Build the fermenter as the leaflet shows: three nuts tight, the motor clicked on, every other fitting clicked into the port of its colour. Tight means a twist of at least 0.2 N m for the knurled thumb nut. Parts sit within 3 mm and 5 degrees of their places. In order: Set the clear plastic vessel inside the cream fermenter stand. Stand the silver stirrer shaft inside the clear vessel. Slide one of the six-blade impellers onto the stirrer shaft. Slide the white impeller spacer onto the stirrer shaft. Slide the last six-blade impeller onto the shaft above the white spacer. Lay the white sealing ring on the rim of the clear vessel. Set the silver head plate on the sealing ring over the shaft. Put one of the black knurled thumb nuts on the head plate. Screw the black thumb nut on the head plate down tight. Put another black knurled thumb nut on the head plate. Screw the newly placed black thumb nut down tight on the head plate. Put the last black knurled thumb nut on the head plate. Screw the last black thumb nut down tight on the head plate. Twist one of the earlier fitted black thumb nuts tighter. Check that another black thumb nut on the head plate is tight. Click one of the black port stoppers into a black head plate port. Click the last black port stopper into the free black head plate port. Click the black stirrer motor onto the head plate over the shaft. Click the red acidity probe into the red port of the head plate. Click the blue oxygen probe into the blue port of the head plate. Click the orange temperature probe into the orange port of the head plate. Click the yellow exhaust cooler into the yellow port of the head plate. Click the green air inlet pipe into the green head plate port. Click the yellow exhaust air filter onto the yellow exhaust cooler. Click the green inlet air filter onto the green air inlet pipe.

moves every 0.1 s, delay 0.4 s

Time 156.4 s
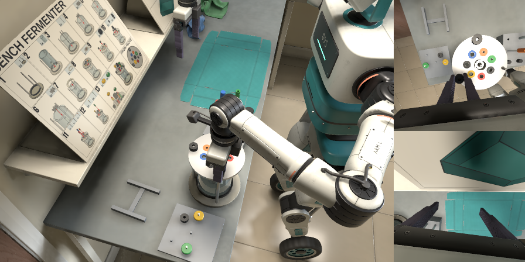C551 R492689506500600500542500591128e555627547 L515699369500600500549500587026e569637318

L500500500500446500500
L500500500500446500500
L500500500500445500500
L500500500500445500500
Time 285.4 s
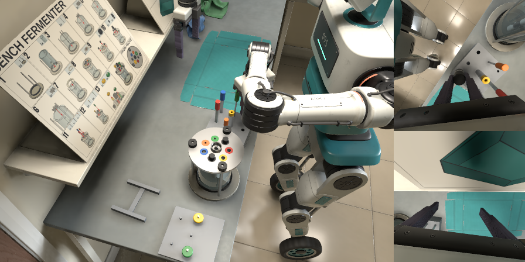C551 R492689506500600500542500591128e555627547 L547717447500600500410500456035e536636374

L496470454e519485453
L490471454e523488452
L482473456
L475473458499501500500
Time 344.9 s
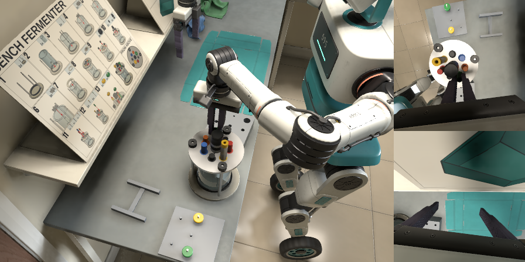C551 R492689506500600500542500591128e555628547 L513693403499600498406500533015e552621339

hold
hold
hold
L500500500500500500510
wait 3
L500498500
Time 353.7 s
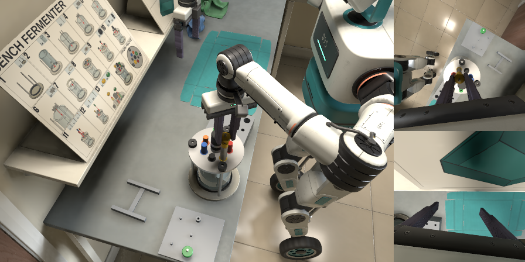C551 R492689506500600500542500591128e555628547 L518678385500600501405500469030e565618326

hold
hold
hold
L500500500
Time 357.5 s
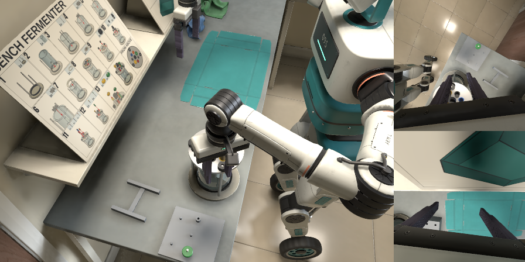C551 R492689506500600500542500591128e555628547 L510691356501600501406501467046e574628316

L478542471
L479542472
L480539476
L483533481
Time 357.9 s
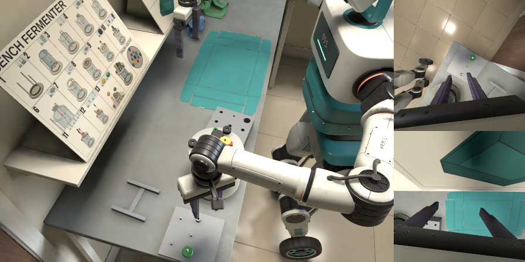C551 R492689506500600500542500591128e555628547 L502709341501600500407501463046e572633317

L488524489
L493515495
L496507498
hold
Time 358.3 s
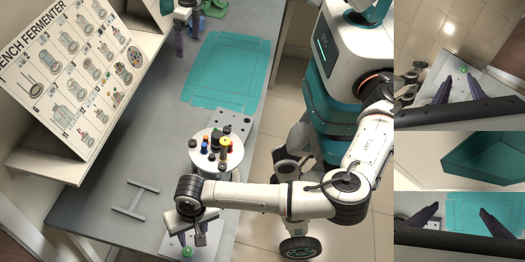C551 R492689506500600500542500591128e555628547 L494726330501600500407501463046e565640321

L500499500500500500500
hold
L500500500
hold
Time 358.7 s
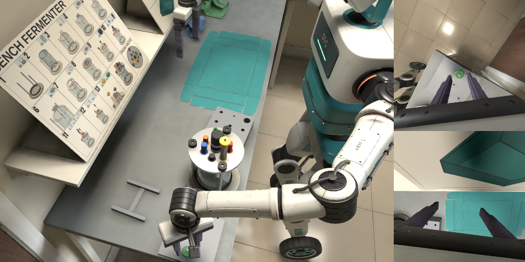C551 R492689506500600500542500591128e555628547 L492730329500600500407500463046e563642322

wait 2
L499506500
L499512500
L500514500
L500513500
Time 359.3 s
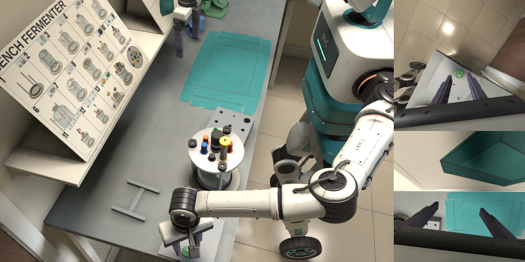C551 R492689506500600500542500591128e555628547 L492730329500600500407500463046e563642322

L500513500
L500512500
L500510500
L500507500
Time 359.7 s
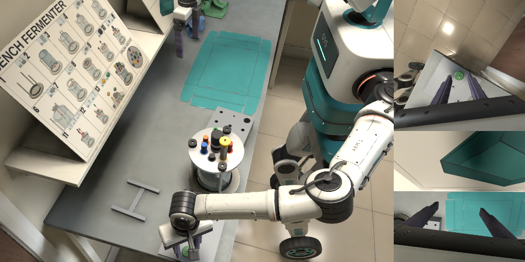C551 R492689506500600500542500591128e555628547 L491735329500600500407500463046e562644323

hold
hold
L500500500500500500473
hold
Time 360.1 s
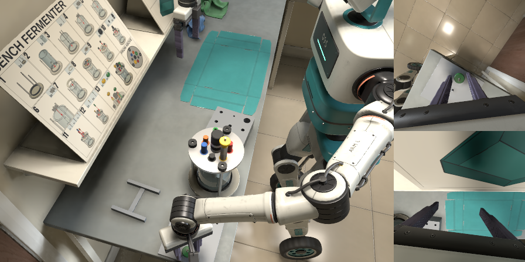C551 R492689506500600500542500591128e555628547 L491740329500600500407500463046e562646324

hold
hold
hold
hold
L500491500
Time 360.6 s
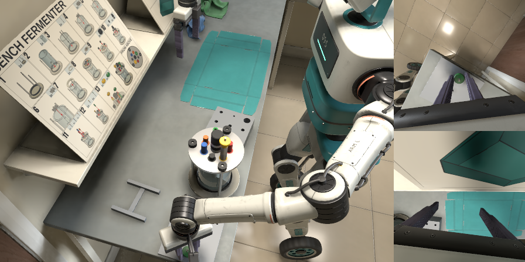C551 R492689506500600500542500591128e555628547 L491740329500600500407500463030e562646324

L500480501
Re500500500 L500466507e505482496
L501456514
L503452522
L504454529
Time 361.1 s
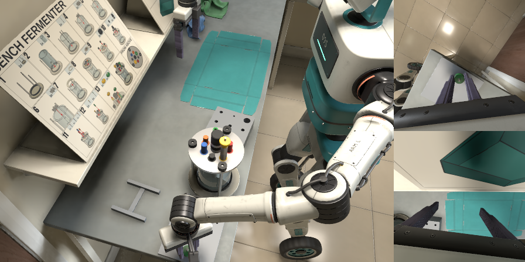C551 R492689506500600500542500591128e555628547 L491734329500600500407500463030e562644323

L504457535
L505459538
L505461540
L506463541e494482509
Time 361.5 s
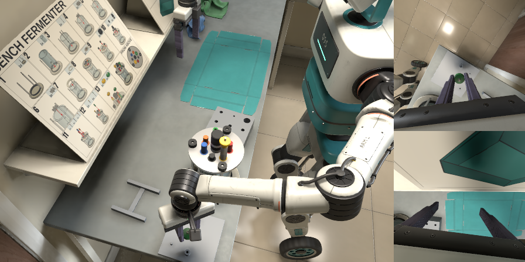C551 R492689506500600500542500591128e555628547 L493713340500600500407500463030e565635321

L506465542e493481511
L507467544e491483513
L508469545500503500500e490484515
L510470546500505500500e490484516
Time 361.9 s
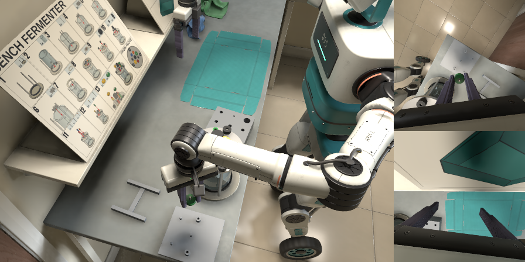C551 R492689506500600500542500591128e555628547 L495698355500600500407500463030e563628324

L512473547501507500500e489485518
L514478548501509499500e489486519
L518486549501506499500
L523494547500502500500
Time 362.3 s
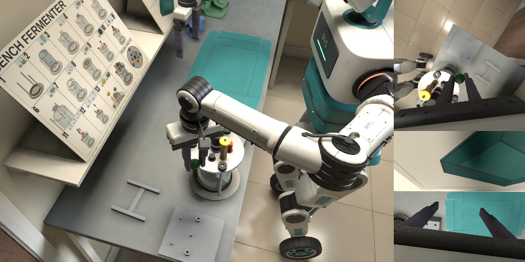C551 R492689506500600500542500591128e555628547 L499684375500600499406499466030e559620330

L524508537
L522517526
L514519514
L506515505
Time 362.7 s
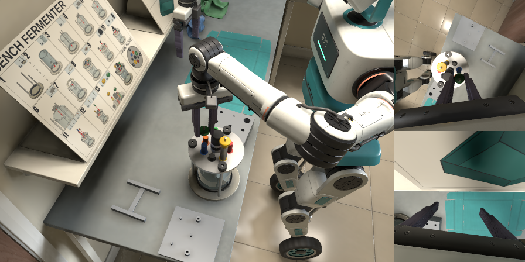C551 R492689506500600500542500591128e555628547 L507677396500600499403500474030e555615338

L502508501
hold
hold
hold
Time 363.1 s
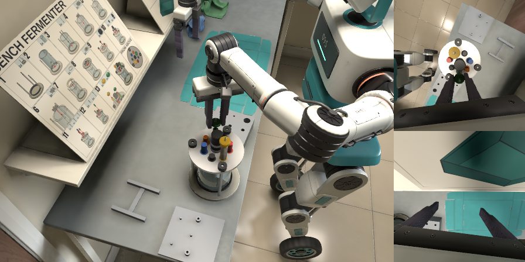C551 R492689506500600500542500591128e555628547 L513684403500600499403500474030e553617340

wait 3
L499502499501500500500
L498504498502500500500
L499506498502500500500
L500506500
L500506501
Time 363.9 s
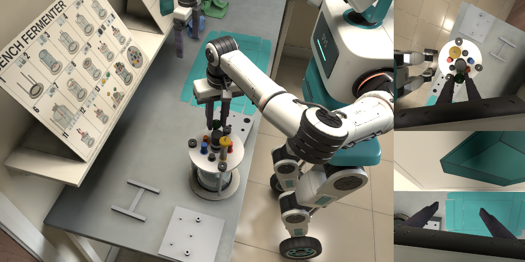C551 R492689506500600500542500591128e555628547 L513685403500600500403500474030e553617339

L500506500
hold
hold
hold
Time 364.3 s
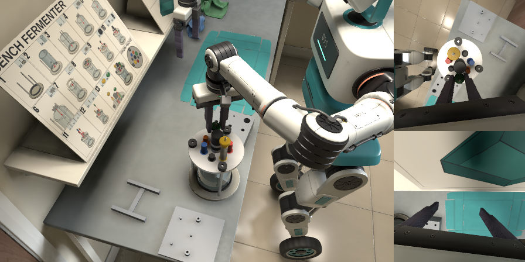C551 R492689506500600500542500591128e555628547 L513688403500600502403500474030e553619338

L500504499
hold
L499504499
L499502500
hold
L500503499
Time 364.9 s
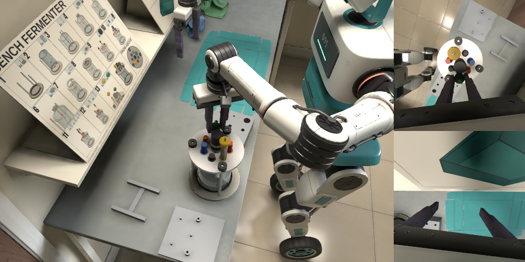C551 R492689506500600500542500591128e555628547 L513688403500600502403500474030e553619338

L500504499
L500505499
L500506500
hold
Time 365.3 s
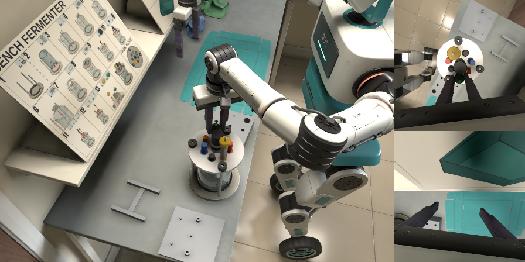C551 R492689506500600500542500591128e555628547 L513689403500600502403501474030e553620338

hold
L500505499
hold
hold
L499500500
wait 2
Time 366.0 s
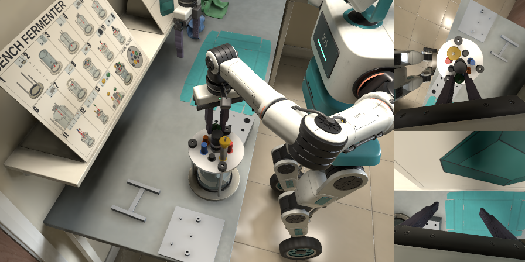C551 R492689506500600500542500591128e555628547 L513689403500600502403500474030e553620338

hold
hold
L499505500
L499509500500500501500
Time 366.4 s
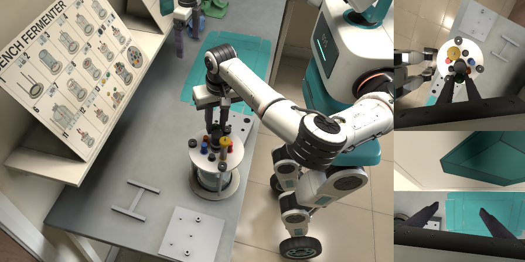C551 R492689506500600500542500591128e555628547 L513689403500600502403501474030e553620338

L499513499
L499517499
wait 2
L499512499
L499508499
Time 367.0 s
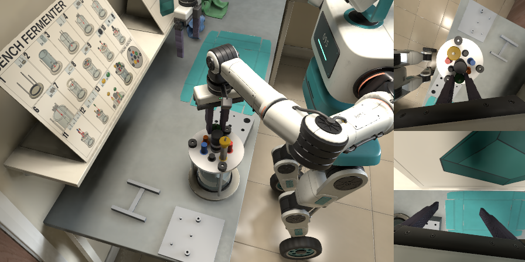C551 R493689506500600500542500591128e555628547 L513690403499600502403499474030e553620338

L499503499
L499499499
hold
L499498499
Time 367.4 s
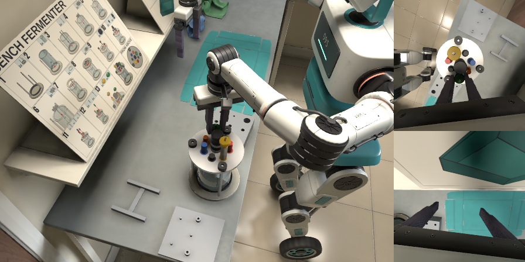C551 R493689506500600500542500591128e555628547 L513690403499600502403499474030e553620338

hold
hold
L500500500
hold
hold
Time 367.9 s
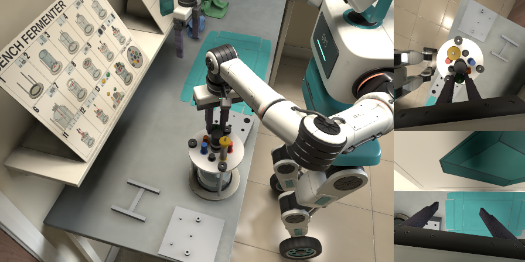C551 R492689506500600500542500591128e555628547 L513690403499600502403500474030e553620338

hold
L500500500500500500511
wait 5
L500497500
L500490499
L500482501
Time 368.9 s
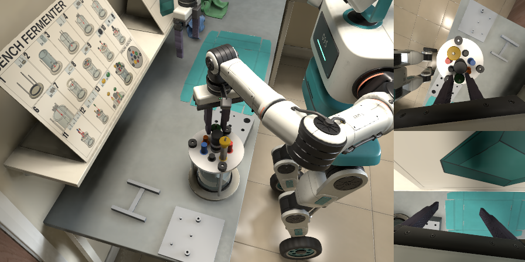C551 R492689506500600500542500591128e555628547 L513690403499600502403500474041e553620338

L500476506500501500500
L500473516499503500500
L497473531499505500500
L493476540499507500500
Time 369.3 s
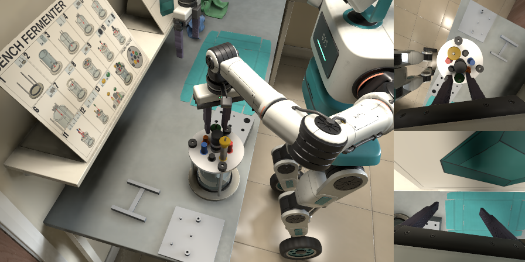C551 R492689506500600500542500591128e555628547 L513687403499600502403500474041e554618338

L488480539499507500500
L487485532499505500500
L489491521500503500500
L493496511
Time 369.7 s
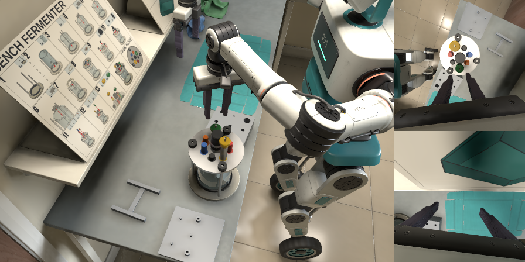C551 R492689506500600500542500591128e555628547 L512675413499600501402500480041e549613349

L497499504
hold
hold
hold
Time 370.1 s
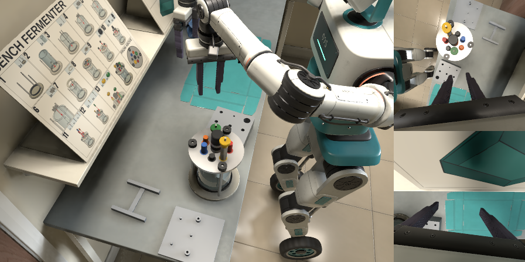C551 R492689506500600500542500591128e555628547 L508669425500600500401500487041e545611361

hold
hold
hold
hold
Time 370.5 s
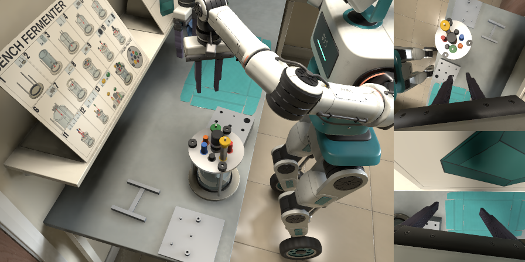C551 R492689506500600500542500591128e555628547 L507669425500600500401500487041e545611361

hold
hold
hold
hold
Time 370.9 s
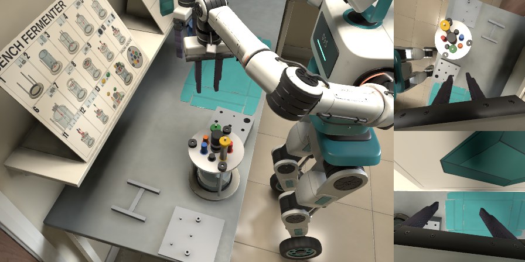C551 R492689506500600500542500591128e555628547 L507669425500600500401500487041e545611361

done
